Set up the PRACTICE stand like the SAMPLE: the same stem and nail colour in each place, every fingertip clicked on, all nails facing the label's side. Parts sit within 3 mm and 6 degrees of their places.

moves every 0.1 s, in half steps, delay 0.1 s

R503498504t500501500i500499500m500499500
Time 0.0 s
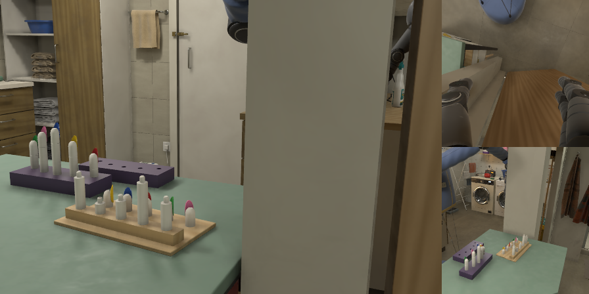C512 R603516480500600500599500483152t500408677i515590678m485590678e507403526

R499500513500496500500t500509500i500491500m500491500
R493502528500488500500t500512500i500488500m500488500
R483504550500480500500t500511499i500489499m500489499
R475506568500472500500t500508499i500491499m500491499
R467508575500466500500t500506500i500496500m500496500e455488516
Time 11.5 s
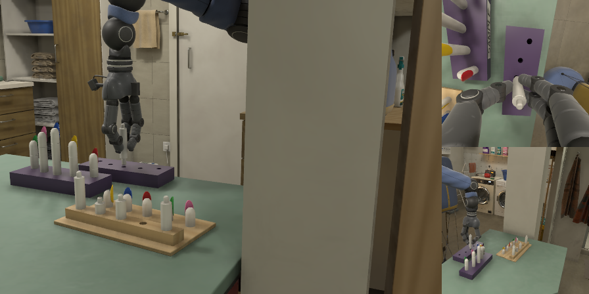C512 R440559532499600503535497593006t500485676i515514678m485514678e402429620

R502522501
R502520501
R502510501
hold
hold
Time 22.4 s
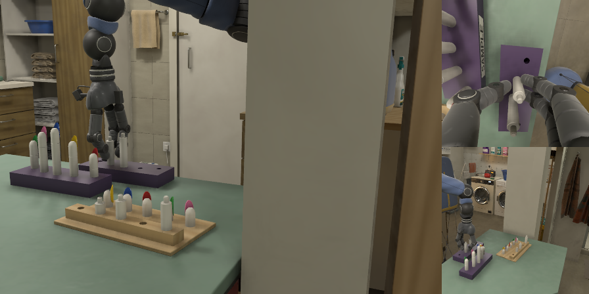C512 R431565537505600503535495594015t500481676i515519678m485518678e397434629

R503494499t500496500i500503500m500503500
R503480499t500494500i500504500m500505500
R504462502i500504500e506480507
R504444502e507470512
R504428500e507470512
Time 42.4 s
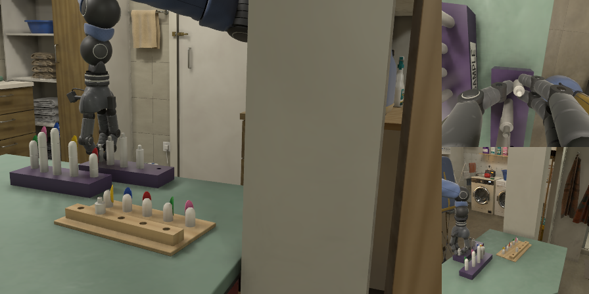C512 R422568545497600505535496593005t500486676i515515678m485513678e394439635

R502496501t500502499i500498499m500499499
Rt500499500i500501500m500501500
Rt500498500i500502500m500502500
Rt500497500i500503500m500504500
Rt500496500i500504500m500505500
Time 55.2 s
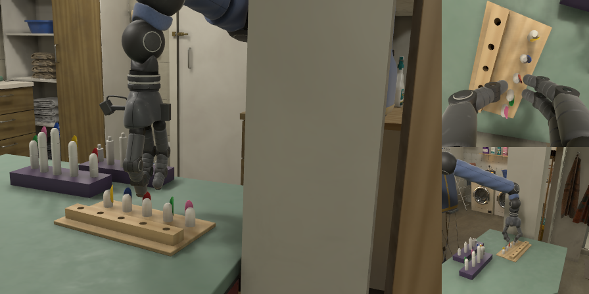C512 R465563465500600501522499598026t500475676i515523678m485523678e438439565

hold
hold
R502516501
R500532500t500504499i500497499m500497499
R500536500t500503500i500497500m500496500
R502528501t500504500i500495500m500495500
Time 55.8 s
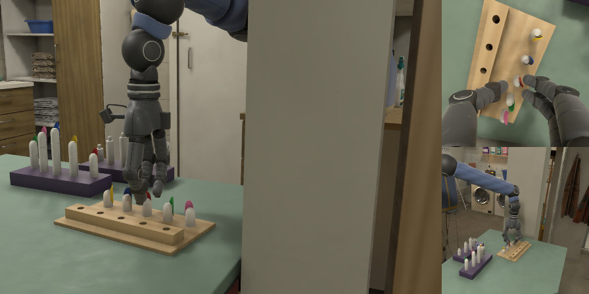C512 R464568465500600500522500597023t500477676i515522678m485522678e438441564

R504516502t500503501
Rt500504500i500495500m500495500
Rt500504500i500495500m500495500
R502496501t500505500i500495500m500495500
Rt500504500i500495500m500495500
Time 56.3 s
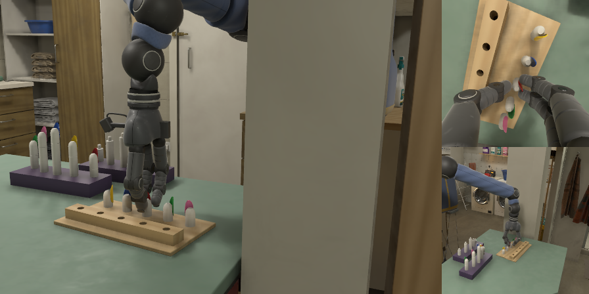C512 R465571465500600500522500598011t500482676i515515678m485516678e437444563

Rt500499500i500499500m500495500
Rt500505498i500496498m500495498
Rt500512495i500491496m500491496
Rt500516493i500490496m500490495
hold
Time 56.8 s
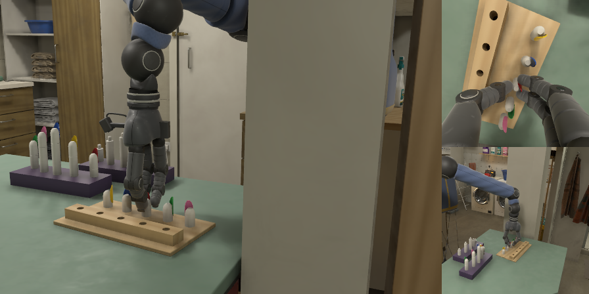C512 R464571465500600500522500597005t500485676i515513677m485512678e437444563

R504494502t500514494i500489496m500489495
R504478502t500514494
R502458505
R501436521497506501500e490462522
R502424543497512501500
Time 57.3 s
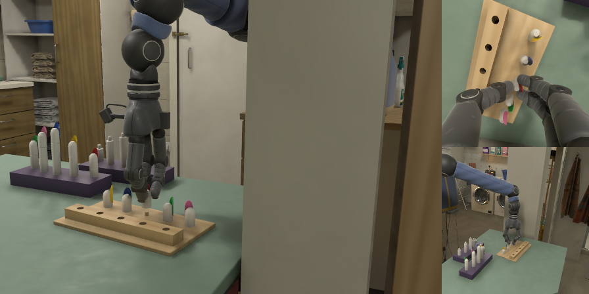C512 R464566466499600500523500597004t500486676i515512677m485512678e437441564

R502432572498520499500t500515493m500488495
R500454593498526499500i500488495
R500474604498530499500
R500486608498530499500e439492577
R500494608500530500500
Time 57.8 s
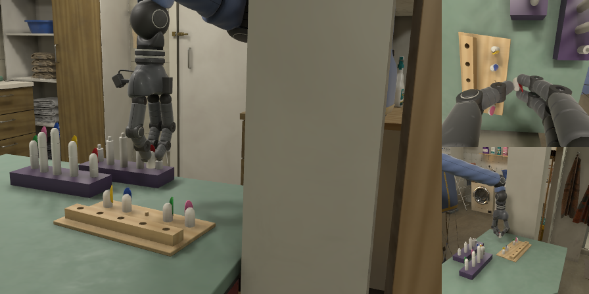C512 R464552489499600496544504590004t500486676i515512677m485512678e423432583

R502498609500530500500
R502500609498530499500
R500500608498530499500
R501500602500528500500e461506568
R502504589502526501500e472502555
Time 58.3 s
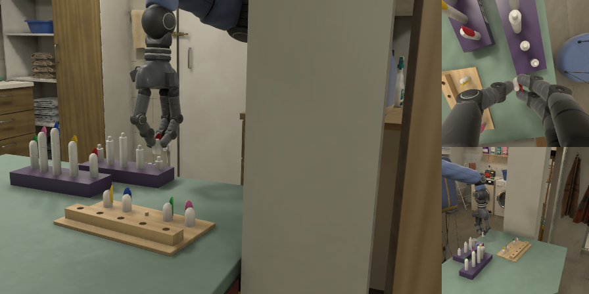C512 R463552519497600493568507573004t500486676i515512677m485512678e407432605

R503512559502516501500
R502520528502508501500
R502514510
hold
hold
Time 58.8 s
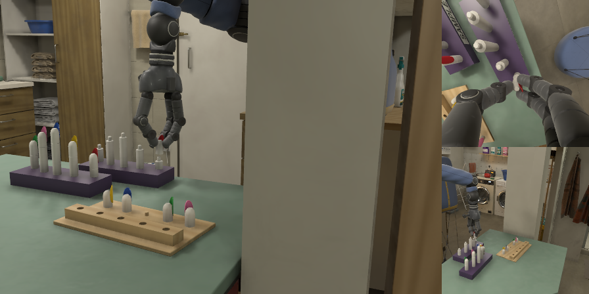C512 R463555530495600494575507565004t500486676i515512677m485512678e403433613

hold
hold
R499502497503500495500
R497506496506500492500
R498510499505500494500
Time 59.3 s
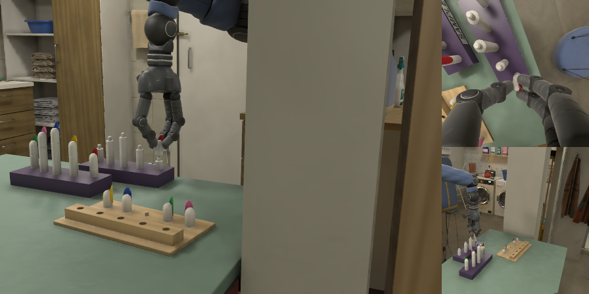C512 R462556529498600496575504566004t500486676i515512677m485512678e403434614

R500514500
R504518502
R504520502
R504524502
R502526501
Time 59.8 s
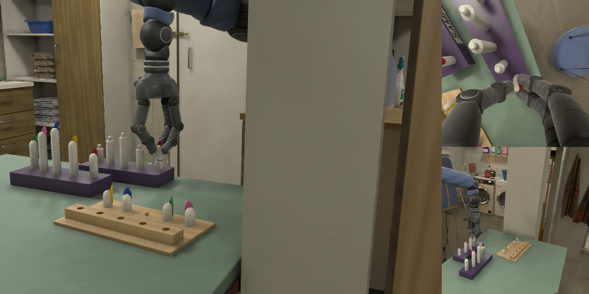C512 R462559529500600497575502566003t500486675i515512677m485512677e402437613

R502524501
hold
R504508502
R504498502
R504492502e500492504
R504488502
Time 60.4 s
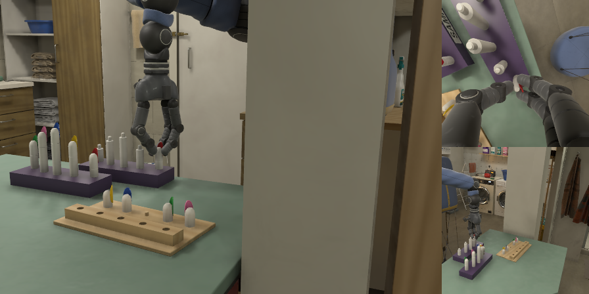C512 R462560529500600497575502566003t500486675i515512677m485512677e402438613

R504488502
hold
hold
hold
R502504501498500499500
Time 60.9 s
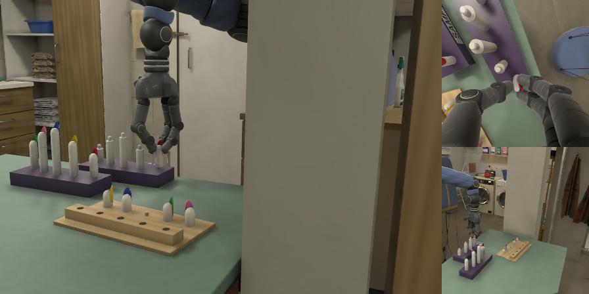C512 R462559529500600497575502566004t500486675i515512677m485512677e402436613

R502508501t500512496i500491497m500491497
R502506501t500504499i500497499m500497499
Rt500499500i500501500m500501500
Rt500498500i500502500m500502500
Rt500497500i500503500m500503500
Rt500496500i500504500m500504500
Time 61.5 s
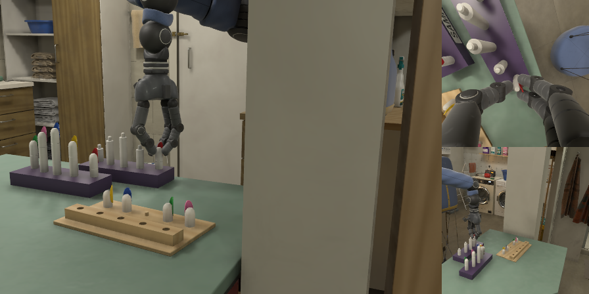C512 R462560529501600496575502566006t500485676i515513677m485514678e402437614

Rt500494500i500508500m500508500
Ri500509501m500508501
Rt500497501i500506501
R504494502t500497501i500504501
R504478502t500497501
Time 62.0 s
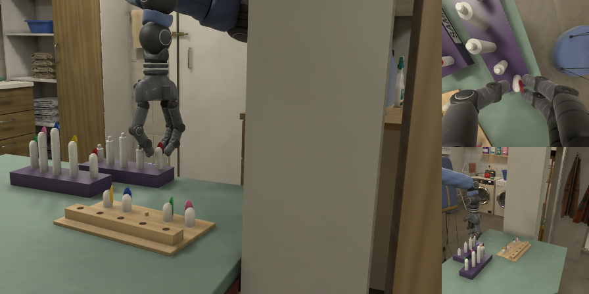C512 R462561529501600496575502566021t500478676i515522678m485522678e402438614

R503462499i500501500
R505450485500498500500
R510450465
R516466433502496501500e531478448
R522486406502492501500e544488421
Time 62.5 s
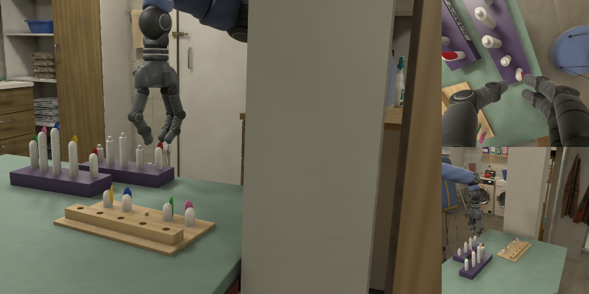C512 R463551525501600496575502566025t500475677i515524678m485523678e403433613

R525494395502492501500e547498414
R523496396501492503500e551502416
R522496398499492502500e554504417
R522496398499492502500
R523498396499490502500
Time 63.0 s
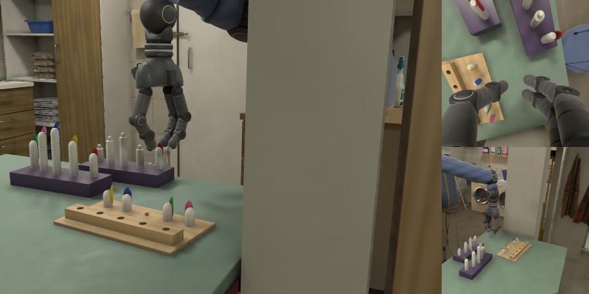C512 R468549498501600499570501572025t500475677i515524678m485523678e418431590

R522502398499492502500
R522510398499492502500
R523520400499492502500
R520538416499492502500
R514550438e551538444
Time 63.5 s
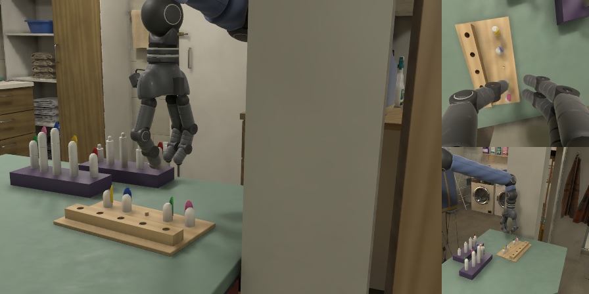C512 R474552469500600501564499577025t500475677i515524678m485523678e437435567

R507548466497498501500
R503534488
R500516500
R502504501
hold
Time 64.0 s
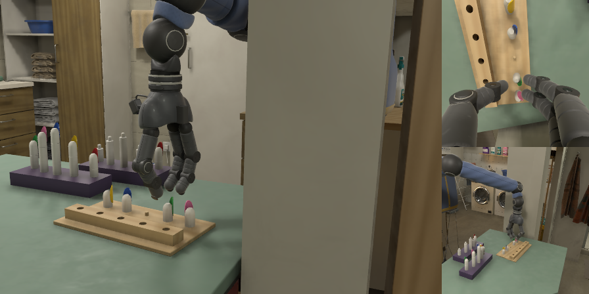C512 R475563459500600501562500579025t500475677i515524678m485523678e444442559

hold
R503516499t500501500
R503534499t500505499i500497499m500497499
R503538499499500502500t500504500i500497500m500496500
R503528499t500505500i500495500m500495500
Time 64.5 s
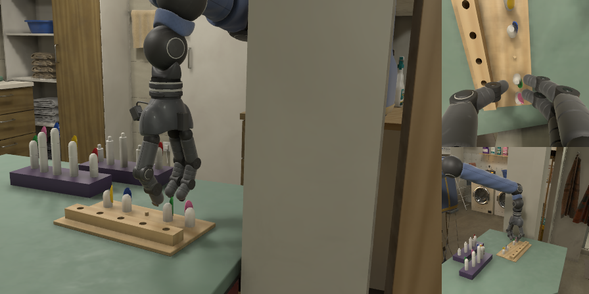C512 R476566459500600500562500579025t500476677i515524678m485523678e444445558

R504516502t500504500m500496500
Rt500505500i500495500m500495500
Rt500505500i500495500m500495500
Rt500505500i500495500m500495500
Rt500501500i500495500m500499500
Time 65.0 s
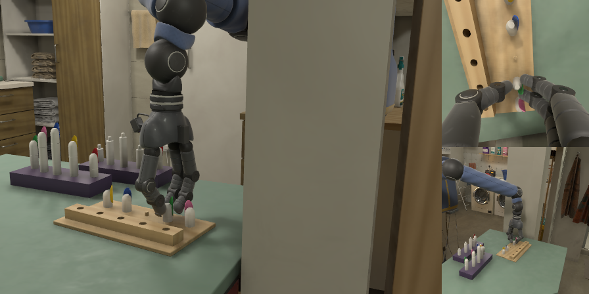C512 R475572459499600500562501579011t500483676i515517678m485516678e444447557

Rt500503499i500498499m500498499
Rt500509496i500494497m500493497
Rt500513494i500492496m500490496
hold
Ri500491497
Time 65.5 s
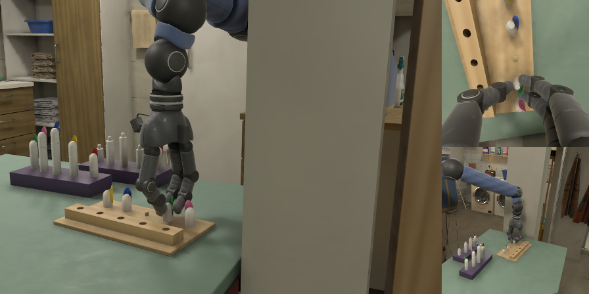C512 R475571459499600500562501579005t500486676i515514678m485513678e444447557

R502494501
R502480501
R504462502
R504442502
R504428502
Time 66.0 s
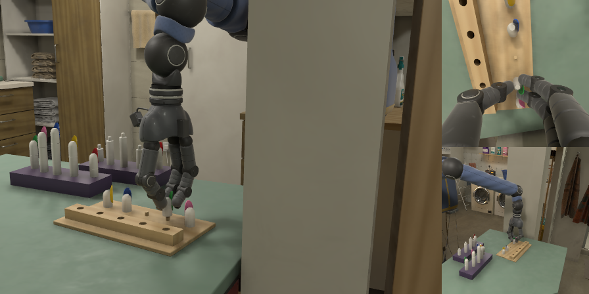C512 R475567459499600499562501579005t500487676i515514678m485513677e444445558

R502412501
R500404504e513446510
R488416525502494501500
R473440552502486501500
R460468572500482500500t500512495m500491497
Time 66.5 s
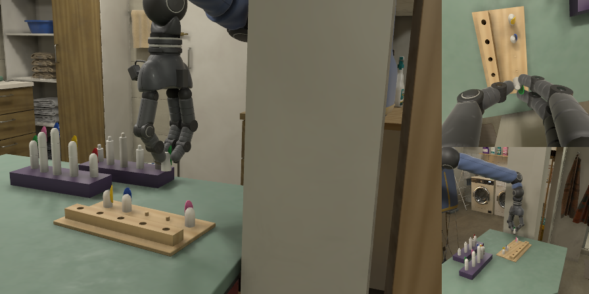C512 R474545461499600500560501580005t500487676i515514678m485513677e443430563

R450488583501480498500i500490496
R448496586503478499500t500511495i500491496m500492497
R451496585502476501500t500512495i500490496m500491497e446484567
R453498586502476501500t500514494i500489496m500490496e450484569
R450496587502478501500t500516493i500487495m500488495
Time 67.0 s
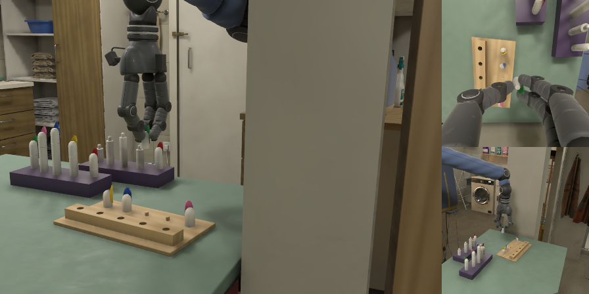C512 R462541481499600499545501589004t500487676i515514678m485513678e426424583

R447498588502478501500t500513494i500489496m500490496
R447496588502478501500t500515494i500488495m500489496
R450498587502478501500t500515493i500487495m500488495e457492577
R451498585502478501500
R450496587502478501500
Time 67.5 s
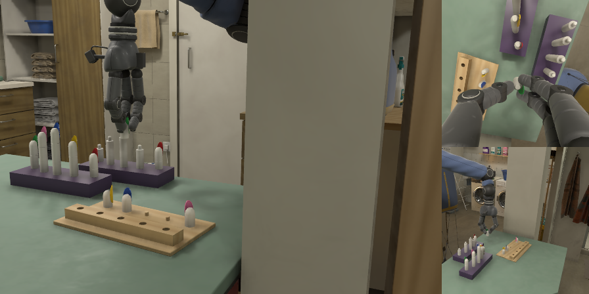C512 R445541508498600499522502597004t500487676i515514678m485513677e412420606

R450496587502478501500
R448496586502478501500e467500584
R449498589502478501500e470500587
R450498587502478501500e471506590
R453504582502478501500e474514583
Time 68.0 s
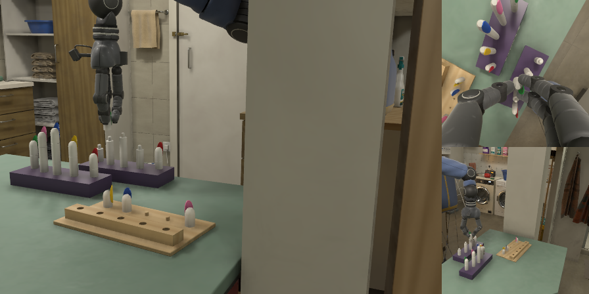C512 R432541529498600499503501600004t500487676i515514678m485513677e402420631

R466526557501484503500
R484546530
R497546512502498501500
R503532504
R502512501
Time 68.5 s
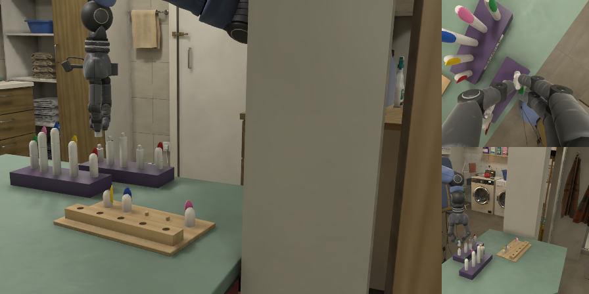C512 R422550545498600499489501599004t500487676i515514678m485513677e397425644

R504500502
hold
hold
R505504498501500503500
R507510499503500504500
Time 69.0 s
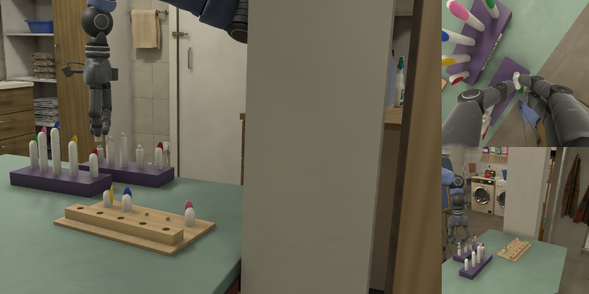C512 R422552545498600499489501599004t500487676i515514678m485513677e396426643

R507512499
R504514500
R504516502e499506493
R504520502e497510492
R502524501
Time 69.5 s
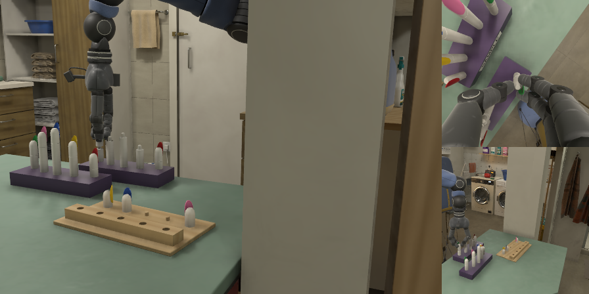C512 R423555545496600500489499599003t500487676i515514677m485512677e397427640

R501526503
R502522501
R504516502
R504508502
R503500504
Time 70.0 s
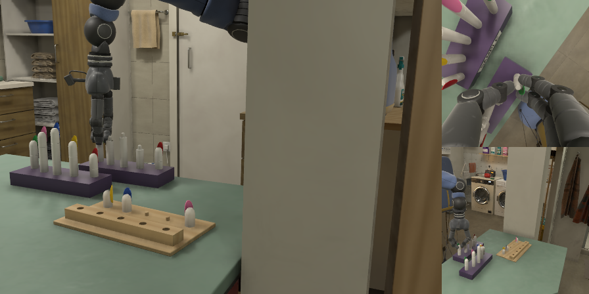C512 R423557545496600500489500599003t500488675i515514677m485512677e396428639

R503494504
R504490502
Rt500513494i500489496m500490496
R506492501t500510496i500492497m500493497
hold
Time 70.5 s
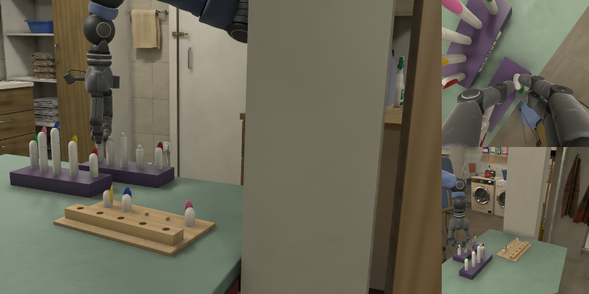C512 R423556545496600500489499599003t500487675i515514678m485512677e396428640

hold
R503500499
R504506500499500502500t500508497i500493498m500494498
Rt500503499i500498499m500498499
R504502502t500499500i500501500m500501500
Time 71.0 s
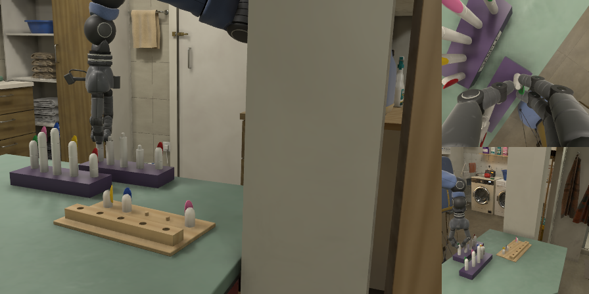C512 R423557545495600500489500599004t500487676i515514678m485512677e396428640

Rt500498500i500502500m500502500
Rt500496500i500503500m500503500
Rt500496500i500505500m500505500
Rt500493500i500507501m500508501
Ri500508501m500509501
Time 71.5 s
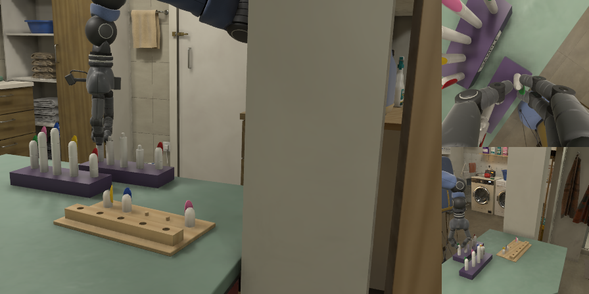C512 R423557545495600500489500599010t500483676i515517677m485515677e396428640

Ri500503501m500505501
Ri500500501m500501500
R503496499t500499501i500498500
R503486499t500497501i500501500m500501500
R504468502
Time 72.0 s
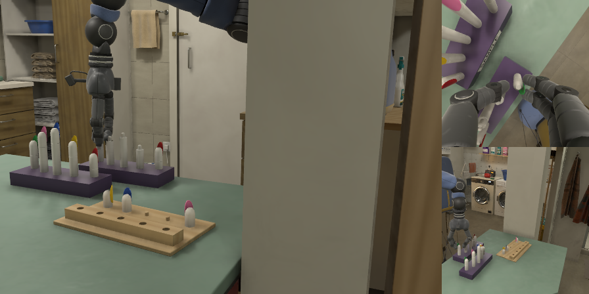C512 R423557545495600500489500599022t500478676i515522679m485522678e396428639

R504448500i500501500e508476511
R504432497e513466510
R508424484500508500500
R513426462500520500500
R518440442503528499500
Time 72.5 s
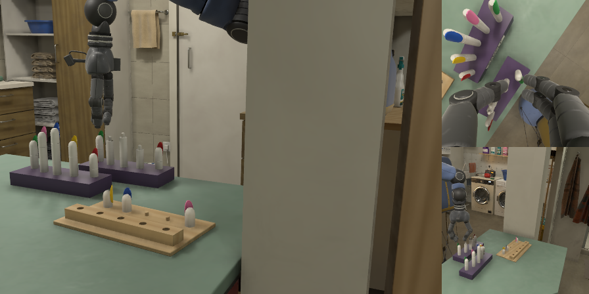C512 R424543543495600499491500600026t500475677i515524678m485523678e399421642

R522458431501534498500
R525476423500536500500e524492430
R524486421500538500500e525498423
R526494422498538499500e525508423
R525498419498536499500e523514427
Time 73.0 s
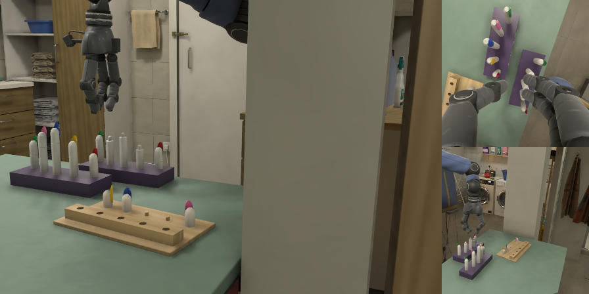C512 R429533524497600502523499597026t500475677i515524678m485523678e406416624

R525502419498536499500e524518425
R525508419498536499500e524524425
R526514422498536499500e525528428
R525518423496538500500e526530431
R523524427496536500500
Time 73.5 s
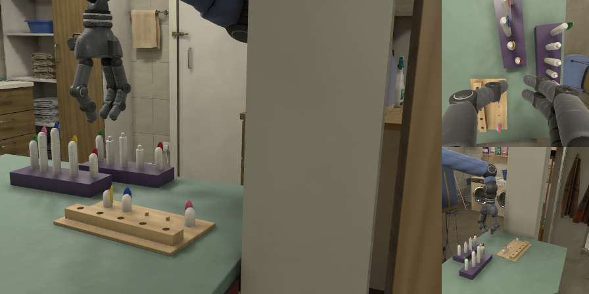C512 R435535501499600502556499583026t500475677i515524678m485523678e414420603

R523532429498536499500
R520544434498536499500
R518556442497536501500
R516566457496528500500
R512574470497514501500
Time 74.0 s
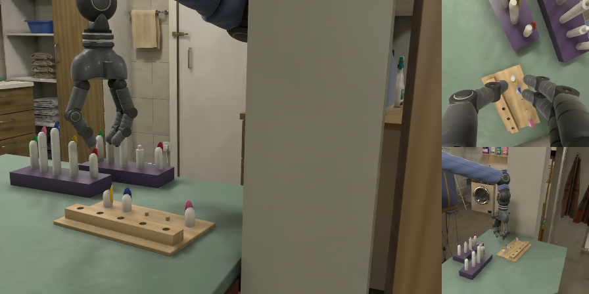C512 R440545484500600502579499561026t500475677i515524678m485523678e421431585

R507568481497504501500e507546470
R504550491
R503526499
R504508502
hold
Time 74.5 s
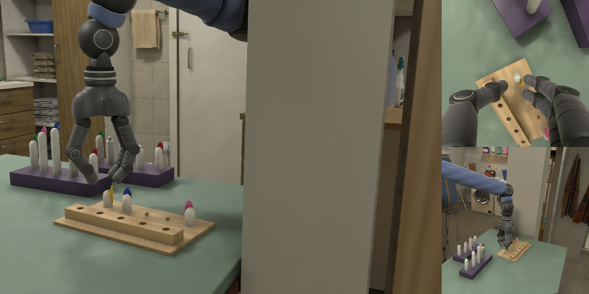C512 R442563477500600500585500553026t500475677i515524678m485523678e422441579

hold
R502498501
hold
hold
R501498503
hold
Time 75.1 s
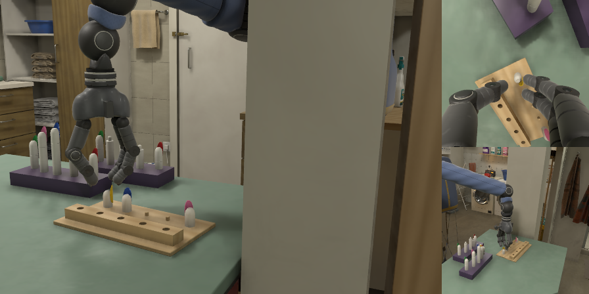C512 R442563477500600500585500553026t500475677i515524678m485523678e422442579

hold
R504496502
hold
R502500501t500501500i500499500
R504514502t500505498i500496499m500496499
R506530501t500504500i500496500m500497500
R504534500t500505500i500495500m500495500
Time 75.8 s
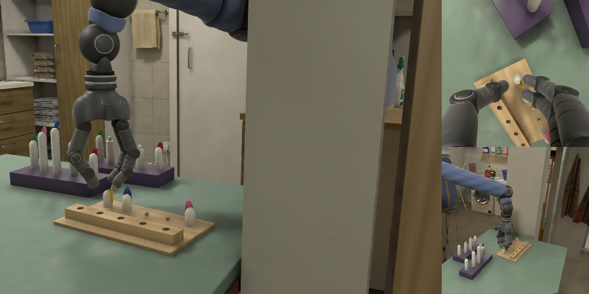C512 R442566477500600500585500553021t500478676i515522678m485522678e422443579

R504528502i500495500m500496500
R504512502t500505500i500495500m500495500
Rt500505500i500495500m500495500
Rt500505500i500495500m500495500
Rt500505500i500495500m500495500
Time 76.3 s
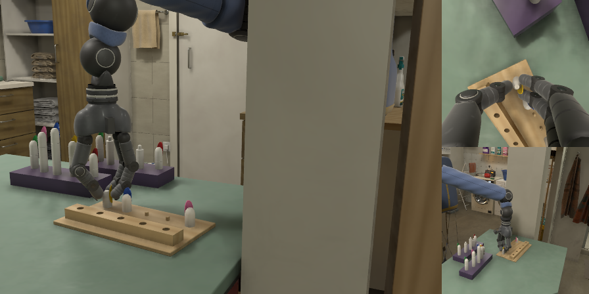C512 R442571478500600500585500553008t500484677i515515678m485516678e421446578

R502498501t500501500i500499500m500499500
Rt500507497i500495498m500495498
Rt500513493i500490495m500490495
Rt500517492i500486494m500486494
hold
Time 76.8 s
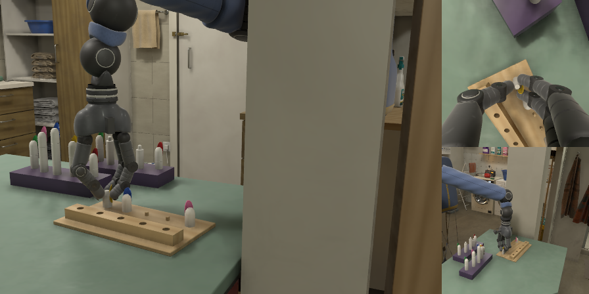C512 R442571478500600500585500553004t500486676i515513678m485514678e421447578

hold
hold
Rm500489496
R504496500
hold
hold
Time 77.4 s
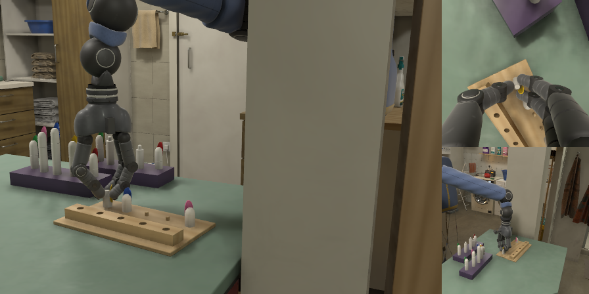C512 R442571477500600500585500553003t500487676i515512678m485512677e421447578

hold
R502478501
R503456504
R506434512502498501500
R509422524502494501500e500454518
R511432534502482501500e498452523
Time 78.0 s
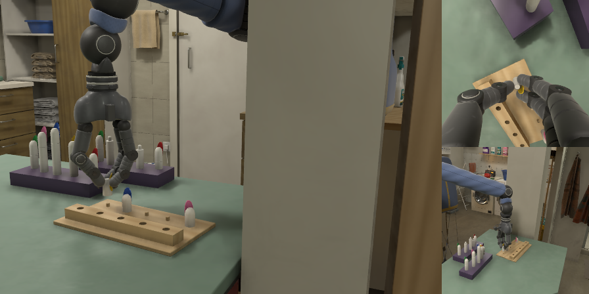C512 R442563478499600500584500554003t500487676i515512678m485512677e421442580

R510448540502470501500
R512462545503466499500
R510468549503464499500
R513474552503464499500
R514478555504464502500
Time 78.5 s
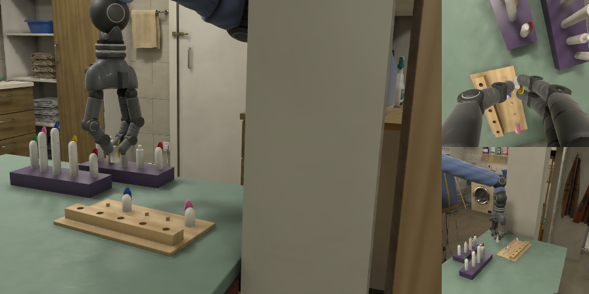C512 R445550488499600501570500571003t500487676i515512678m485512677e418430590

R513482557504464502500
R515484558503464499500e487478536
R514488560503464499500
R515490558502464501500
R515494558502464501500
